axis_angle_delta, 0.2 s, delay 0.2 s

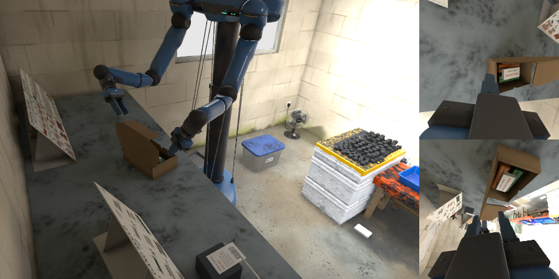R 626 -194 1113, 17 68 -72, -95 -8 -30, 41. L 688 135 1036, 12 -49 -86, -43 -81 40, 0. Base. Camera 1529 713 1739, -77 -36 -52, -46 88 8

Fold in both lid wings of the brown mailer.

right position: -1.4 -4.7 -1.5; rotation: -0.41 -0.57 0.71 33.7; gripper: 0.0
left position: 1.6 -0.7 0.1; rotation: 0.33 0.74 -0.59 2.8; gripper: 0.0
base: 0.0 0.0 0.0
